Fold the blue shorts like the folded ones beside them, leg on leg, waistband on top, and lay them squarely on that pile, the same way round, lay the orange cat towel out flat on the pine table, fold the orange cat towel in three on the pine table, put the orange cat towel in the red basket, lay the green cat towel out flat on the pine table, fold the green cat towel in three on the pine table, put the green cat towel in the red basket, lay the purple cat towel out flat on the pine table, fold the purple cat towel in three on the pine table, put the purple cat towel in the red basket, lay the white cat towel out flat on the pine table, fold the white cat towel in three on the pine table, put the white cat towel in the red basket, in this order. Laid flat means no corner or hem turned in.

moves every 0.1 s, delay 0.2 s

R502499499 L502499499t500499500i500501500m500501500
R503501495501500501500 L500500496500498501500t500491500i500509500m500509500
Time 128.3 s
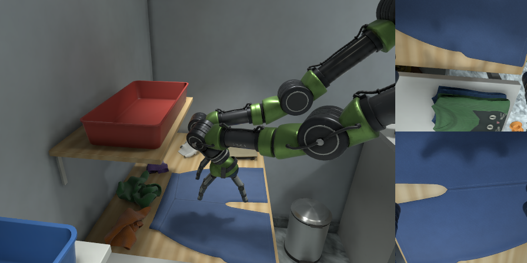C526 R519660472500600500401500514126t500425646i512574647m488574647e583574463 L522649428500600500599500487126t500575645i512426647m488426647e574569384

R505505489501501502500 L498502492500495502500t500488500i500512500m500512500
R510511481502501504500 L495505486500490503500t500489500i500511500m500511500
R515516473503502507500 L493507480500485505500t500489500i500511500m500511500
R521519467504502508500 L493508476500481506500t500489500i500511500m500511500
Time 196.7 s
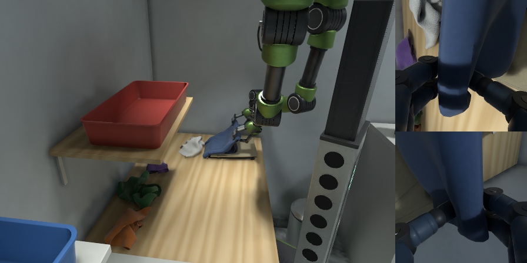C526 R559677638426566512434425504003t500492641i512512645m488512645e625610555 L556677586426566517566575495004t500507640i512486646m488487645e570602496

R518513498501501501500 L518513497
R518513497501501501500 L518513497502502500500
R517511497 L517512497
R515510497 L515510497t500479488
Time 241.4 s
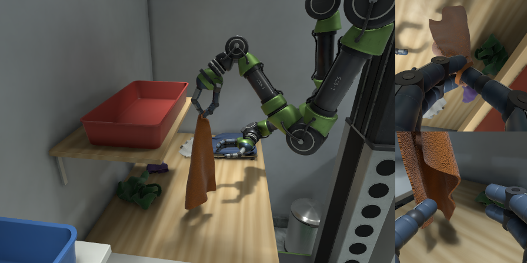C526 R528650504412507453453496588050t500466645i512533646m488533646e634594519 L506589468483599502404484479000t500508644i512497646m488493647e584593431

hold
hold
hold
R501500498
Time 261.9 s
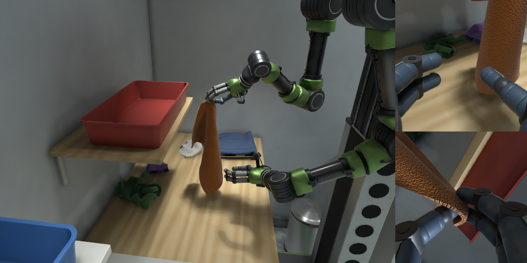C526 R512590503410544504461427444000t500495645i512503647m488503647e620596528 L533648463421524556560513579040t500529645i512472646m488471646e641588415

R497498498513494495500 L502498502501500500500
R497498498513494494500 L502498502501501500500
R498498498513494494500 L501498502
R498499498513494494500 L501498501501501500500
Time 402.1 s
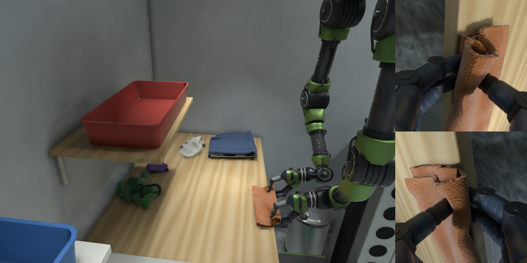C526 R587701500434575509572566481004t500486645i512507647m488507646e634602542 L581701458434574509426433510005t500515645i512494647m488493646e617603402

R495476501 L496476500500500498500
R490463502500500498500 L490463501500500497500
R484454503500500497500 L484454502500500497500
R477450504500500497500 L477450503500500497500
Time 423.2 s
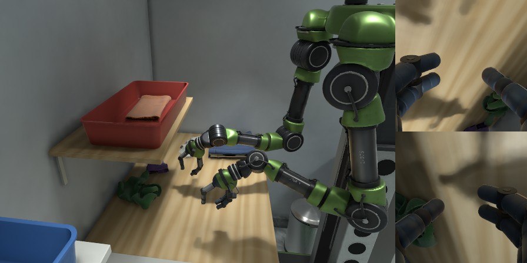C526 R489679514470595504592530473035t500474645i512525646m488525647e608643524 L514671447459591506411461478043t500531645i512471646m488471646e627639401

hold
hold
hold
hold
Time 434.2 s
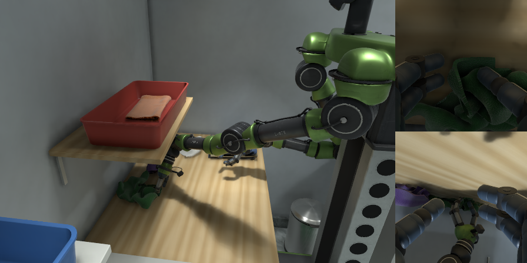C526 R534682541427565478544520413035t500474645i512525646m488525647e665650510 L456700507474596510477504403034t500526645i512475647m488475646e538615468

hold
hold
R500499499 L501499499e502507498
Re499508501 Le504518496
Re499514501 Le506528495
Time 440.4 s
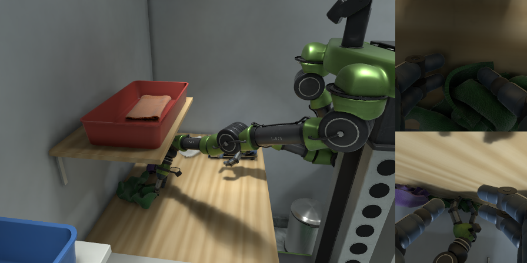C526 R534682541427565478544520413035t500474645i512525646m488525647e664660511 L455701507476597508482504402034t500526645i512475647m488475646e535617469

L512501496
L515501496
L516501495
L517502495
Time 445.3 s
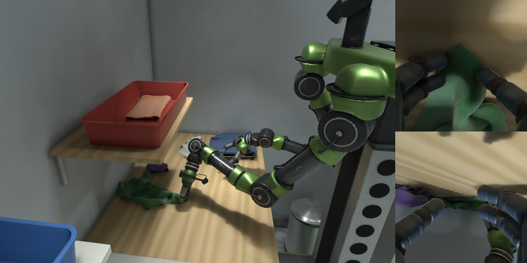C526 R534682541427565478544520413035t500474645i512525646m488525647e664660511 L484701490475597505481500402031t500525645i512477646m488477646e565659449

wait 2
L500501499
L500503499
Li500499501
hold
L500502499
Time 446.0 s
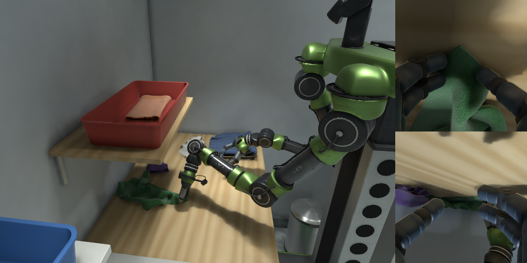C526 R534682541427565478544520413035t500474645i512525646m488525647e664660511 L483701490475597505482501402031t500525645i512477646m488477646e565659449

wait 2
L501501499i500498501
Li500498502
hold
Li500497502
L500502499
Lt500496501i500503501m500503501
Lt500496500i500505500m500504500
Lt500495500
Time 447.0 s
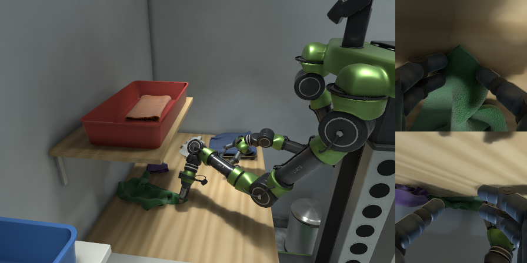C526 R534682541427565478544520413035t500474645i512525646m488525647e664660511 L483701490475597505482501402031t500525645i512477647m488477646e565659449

L500502499t500494500i500506500m500505500
Lm500505500
Lt500495500i500505500
Lt500494500i500506500m500505500
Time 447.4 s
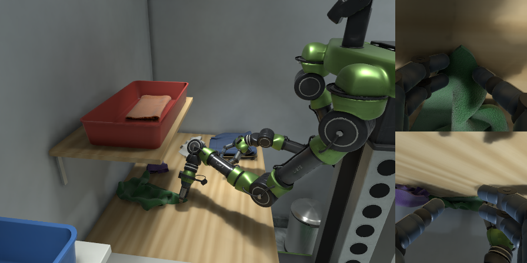C526 R534682541427565478544520413035t500474645i512525646m488525647e664660511 L483701491475597505482501402021t500519646i512481647m488481646e565659449

Lt500494500m500505500
Lt500494500i500506500m500505500
Lt500494500i500506500m500505500
Lt500494500m500505500
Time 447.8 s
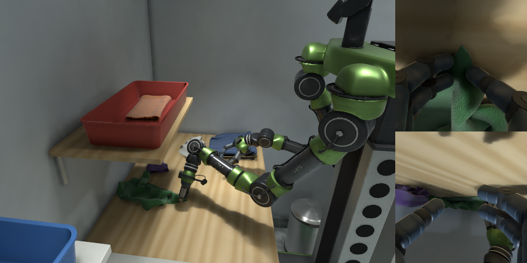C526 R534682541427565478544520413035t500474645i512525646m488525647e664660511 L483701491475597505482501402011t500513646i512484647m488486647e565659449

Lt500494500i500506500m500505500
Lt500494500i500506500m500505500
Lt500494500i500506500m500506500
Lt500495499i500507499m500506499
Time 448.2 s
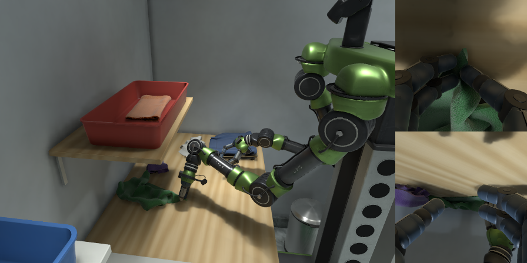C526 R534682541427565478544520413035t500474645i512525646m488525647e664660511 L483701491475597505482501402001t500507646i512487647m488491647e565659449

Lt500497498i500508499m500507499
L501502498i500509499
hold
Li500510498
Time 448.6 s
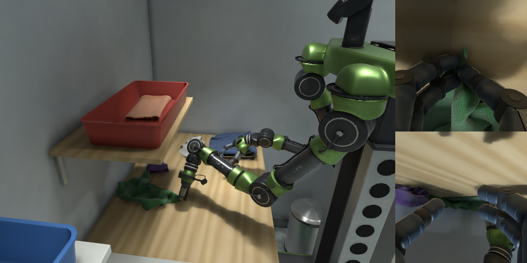C526 R534682541427565478544520413035t500474645i512525646m488525647e664660511 L483701491475597505482501402000t500506647i512488648m488495648e565659449

Li500506498m500503499
Lt500484492i500514493m500512494
Lt500473483i500523487m500521488
Lt500465475i500530482m500527483
Lt500467476i500530483
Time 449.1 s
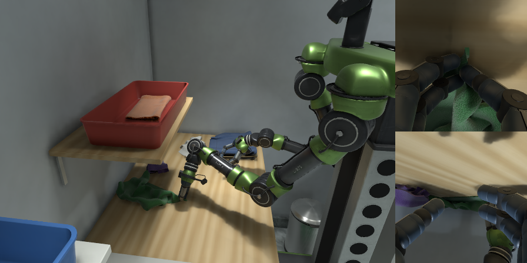C526 R534682541427565478544520413035t500474645i512525646m488525647e664660511 L483701491475597505482501402000t500507647i512491648m488497647e565659449

Lm500523486
Lt500469478
Lm500521486
Lt500470479
hold
L501500498
L502497498500500501500
L502493498500500503500
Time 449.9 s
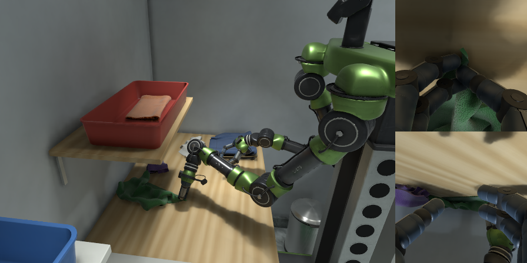C526 R534682541427565478544520413035t500474645i512525646m488525647e664660511 L483701490475597505482501402000t500503644i512491648m488503645e565659449

L502488499501500505500t500472481i500528485m500519488
L503485500501500506500t500483490i500518491m500512494
L504485500502500507500t500489494i500512494m500507496
L504487499501500506500t500486491i500514492m500510494
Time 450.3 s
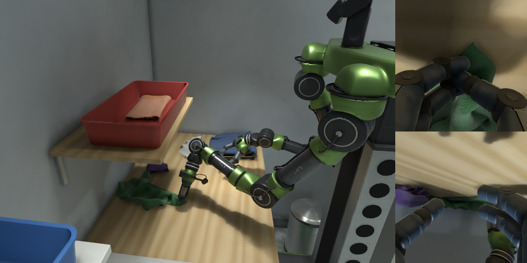C526 R534682541427565478544520413035t500474645i512525646m488525647e664660511 L483698490471596505482500402000t500494640i512500644m488507642e566660449

L504491499501500506500t500483488i500517490m500513492
L503494499t500510505i500496502m500490504
hold
L501498499500500501500
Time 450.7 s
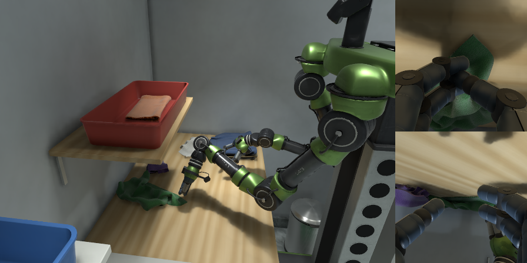C526 R534682541427565478544520413035t500474645i512525646m488525647e664660511 L484694490464593507482500402000t500495641i512499645m488506643e570662447

Li500498501m500491504
Lt500509503i500498501
Li500497501m500490504
hold
Lm500490504
Lt500508503
hold
R501498499 L501500499
R501494499e500495500 Lt500508502e501496499
R501490499e500490500 Le502491498
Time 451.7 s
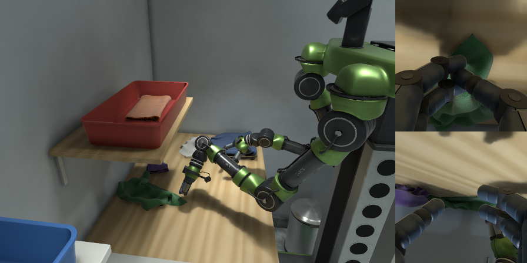C526 R534682541427565478544520413035t500474645i512525646m488525647e664660511 L484694490463593507482500402000t500498641i512497646m488505643e570662447

R501485499e500485500 Lt500508502e502486498
R501481500e500481500 L501501499i500497501e502483498
R501478500e500478500 Le502480498
R501476500e500476500 Li500496501m500488505e502478498
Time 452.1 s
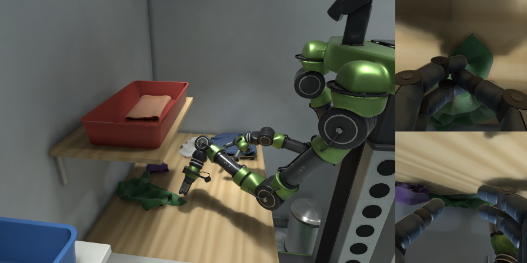C526 R534680541427565478544520413035t500474645i512525646m488525647e664657511 L484694490463593507482500402000t500499640i512497646m488506642e570660447

R501476499e500476501 L501500499t500508502e502477498
R501476499e500476501 Le502478498
R501478499e500478501 L501499499m500488506e502479498
R501480499e500481500 Lt500507503i500495502e501482499
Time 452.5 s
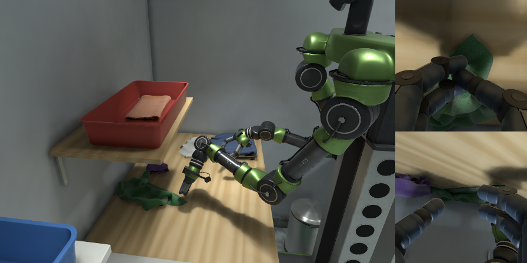C526 R534671541427565478544520413035t500474645i512525646m488525647e664647511 L484694490464593507482500402000t500499640i512498645m488506641e571650446

R501484499e500485500 L501498499e501485499
R501489499e500490500 Le500490500
Li500494502m500487506
hold
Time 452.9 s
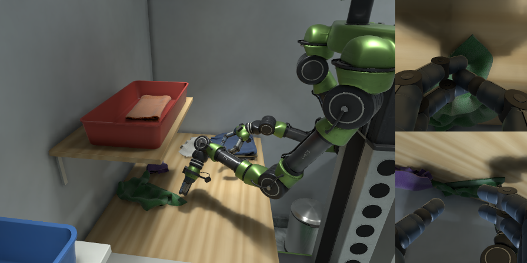C526 R534665541427565478544520413035t500474645i512525646m488525647e664642511 L484694490463593507482500402000t500500640i512498645m488507641e572645445

hold
L500498499500501499500t500508503i500494502
L499497498499502498500t500514504i500490502m500480507
L497497498498504496500t500524504i500482502m500470507
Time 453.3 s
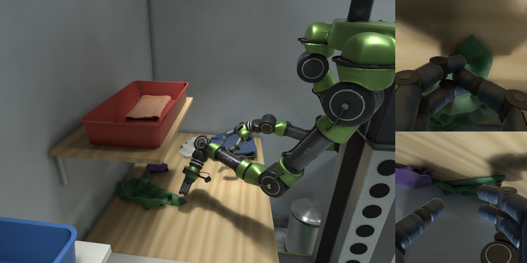C526 R534664541427565478544520413035t500474645i512525646m488525647e664641511 L484694490464593507482500402000t500500640i512495646m488507641e572645445

L496497497498505495500t500529504i500480501m500464507
R500499500 L495496496498506494500t500527504i500485500
L495496496498507494500t500512501
L495497497498507493500i500498499m500495500
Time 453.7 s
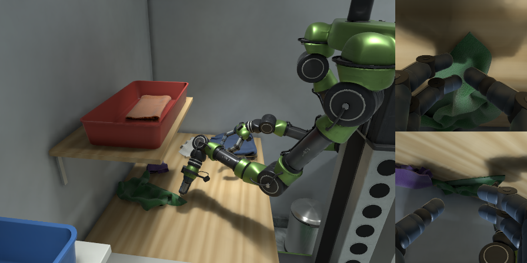C526 R534664541427565478544520413035t500474645i512525646m488525647e664641511 L484694489467594506478499402018t500518643i512480649m488487647e570644446

R501499499 L496498497497506493500t500500501m500500499
L496498497497506493500t500499501i500501499
L496498498497506494500t500498501i500501499m500502499
L496498498498507494500
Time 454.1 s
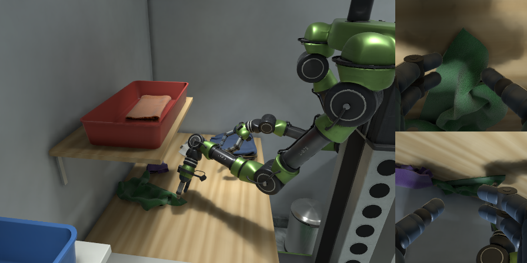C526 R534664541427565478544520413035t500474645i512525646m488525647e664641510 L482693488476597506471499404040t500530644i512473648m488472648e567642447

L496499498498506494500i500501500
L496499498498506493500t500499500
L496500498498506493500i500501500m500501500
L496501498498506493500
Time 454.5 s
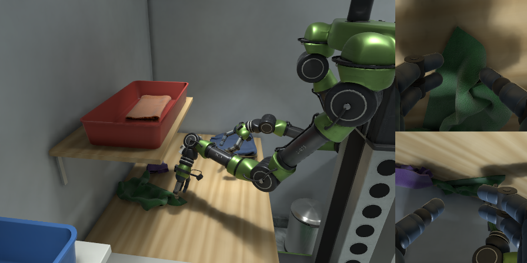C526 R534664541427565478544520413035t500474645i512525646m488525647e664641511 L480693488483598505463498407037t500528645i512474647m488473647e564640448

L495502498499506494500
L495503498499506493500t500499501m500501500
L496505498499506493500
L497507499499505494500
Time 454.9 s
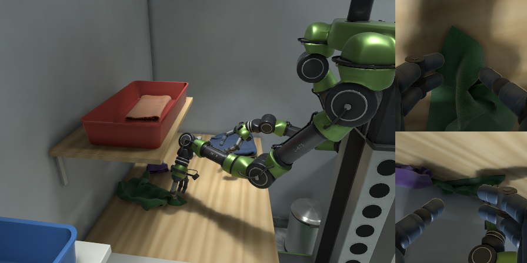C526 R534664541427565478544520413035t500474645i512525646m488525647e664641511 L479693487492600503457499410036t500527645i512474647m488474647e560638449

L499510499499504496500
L500510500499503498500
L501511500
L501510500500501499500
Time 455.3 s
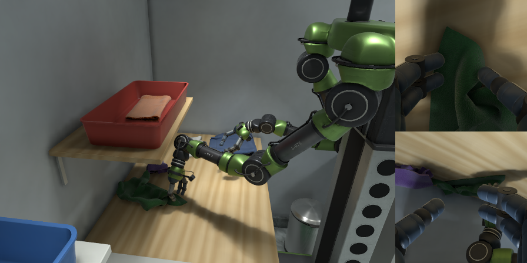C526 R534664541427565478544520413035t500474645i512525646m488525647e664641510 L478696487500600502451502413035t500526646i512474647m488475647e556635451

L501509499
L501507499
L501505499
hold
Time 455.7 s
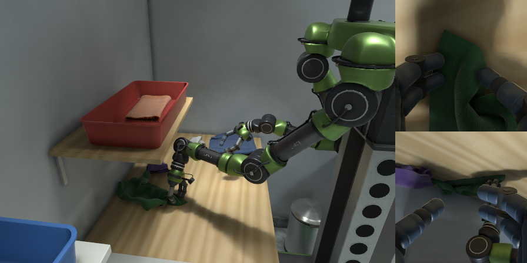C526 R534664541427565478544520413035t500474645i512525646m488525647e664641510 L478700487501600502450502413035t500526646i512474647m488475647e555634451

hold
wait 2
L500502499
L500504499
L501505499
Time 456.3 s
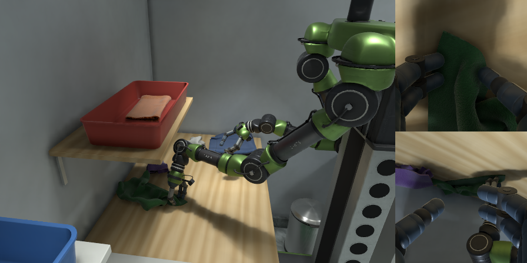C526 R534664541427565478544520413035t500474645i512525646m488525647e664641510 L478701487501600502450502414035t500526646i512474647m488475647e555634451

L501504499
L501503499
Li500501500
Lt500500499m500500499
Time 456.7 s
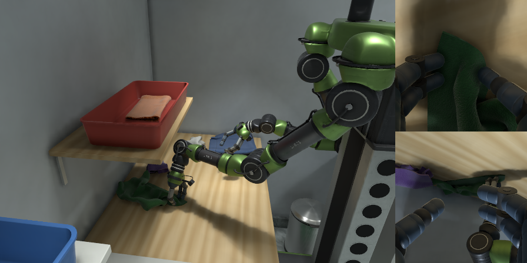C526 R534664541427564478544520413035t500474645i512525646m488525647e664641511 L478701487501600502450502414035t500526646i512474647m488475647e555634451

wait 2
L501502499
Li500502499
Lt500495499i500505499m500503500
Lt500486496i500512497m500510498
Lt500475490i500520493m500519494
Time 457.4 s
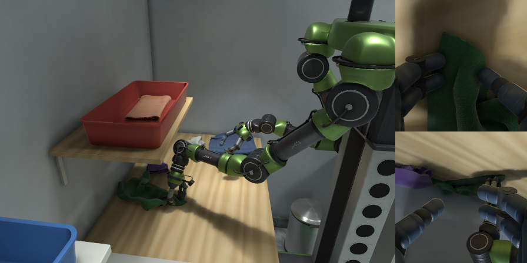C526 R534664541427565478544520413035t500474645i512525646m488525647e664641511 L478702487501600502450502414034t500526645i512476646m488475646e555634451

Lt500471486i500524491m500524491
L501501499t500478489i500520492m500520492
L501501499t500484493i500515495m500516495
hold
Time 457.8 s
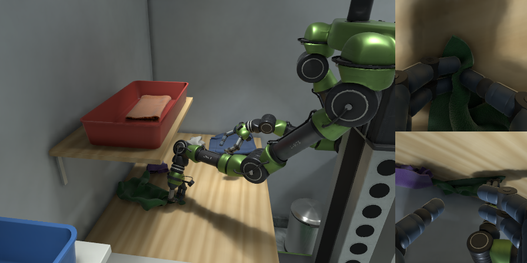C526 R534664541427565478544520413035t500474645i512525646m488525647e664641511 L478702487501600502450502414000t500507638i512491642m488489642e555634451

L501501499t500483492i500516494m500516494
L501502499t500482490i500517493m500517493
Lt500481490
Li500518492
Lm500517492
Lt500480489m500518492
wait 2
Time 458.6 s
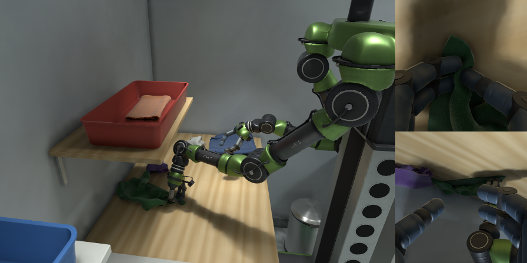C526 R534664541427565478544520413035t500474645i512525646m488525647e664641511 L478702487501600502450502414000t500507640i512492644m488491643e555634451

L502500499500500501500i500519491
L502498499500500502500
L503494499500500503500
L504491499500500505500t500479488m500518491
L505488499501501506500
L506487499501501506500
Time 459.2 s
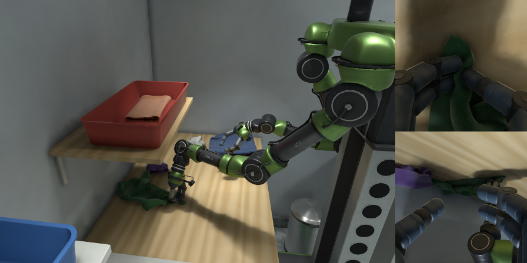C526 R534664541427565478544520413035t500474645i512525646m488525647e664641511 L478701487499600502450501414000t500507641i512492644m488491644e556635451

L506488498501502506500
L506489498500502505500
L506492498500502504500
L505494499500501503500
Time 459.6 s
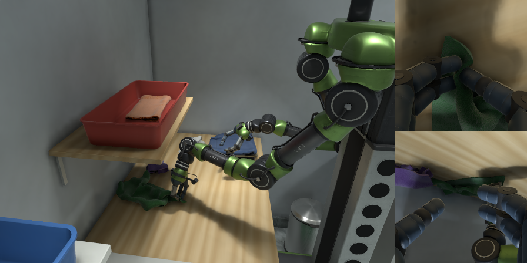C526 R534664541427565478544520413035t500474645i512525646m488525647e664641510 L479697487492600503448498414000t500507641i512492644m488491644e561639448

hold
hold
hold
hold
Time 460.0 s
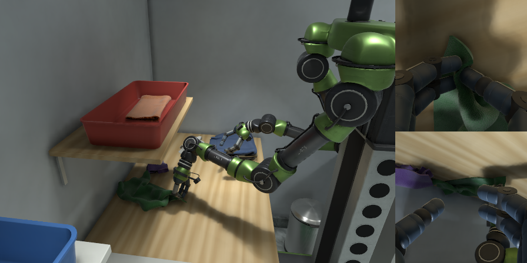C526 R534664541427565478544520413035t500474645i512525646m488525647e664641511 L481696487488599503448496415000t500507641i512492644m488491644e564641447

L507498497500502501500
L515496494500504503500
L524492491499507505500
L531488488499509506500
L534484486498510507500
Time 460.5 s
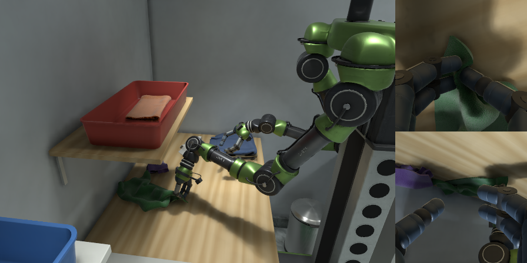C526 R534664541427565478544520413035t500474645i512525646m488525647e664641511 L483695486487599503445495416000t500507641i512492644m488491644e567643446

L534482485498511507500m500518491
L531479485498511507500
L529476485498512506500
L527473484498512505500
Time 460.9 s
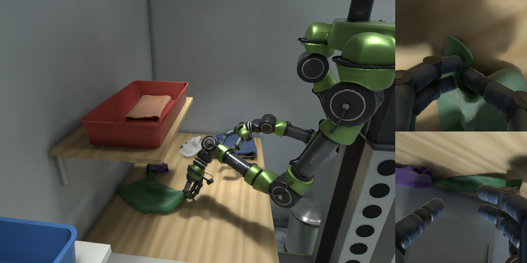C526 R534664541427565478544520413035t500474645i512525646m488525647e664641510 L494689481479598503436489424000t500507641i512492644m488491644e579649438

L525471484497512505500
L522469485497512504500
L519468485497512504500
L515465487497512503500
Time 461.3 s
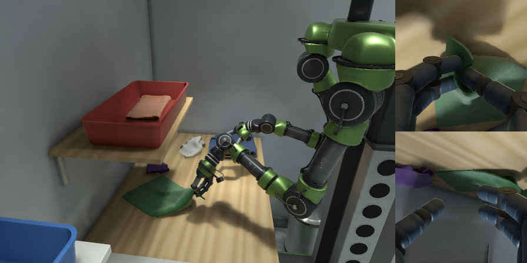C526 R534664541427565478544520413035t500474645i512525646m488525647e664641511 L503680476473596504427482434000t500507641i512492644m488491644e590653429

L512464488497512503500
L508462490496512502500
L505461492496512501500
L503460493496511500500
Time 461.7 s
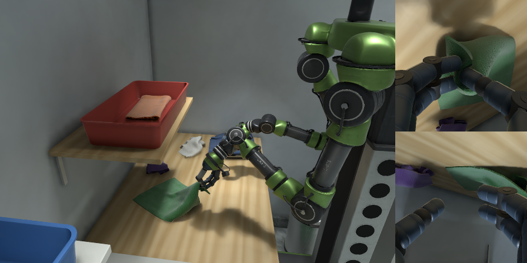C526 R534664541427565478544520413035t500474645i512525646m488525647e664641511 L508668472470595505419477446000t500507641i512492644m488492644e595654424

L502460494497510500500
L502463496497509500500i500520490
L502467497497508499500
L501473498498507500500
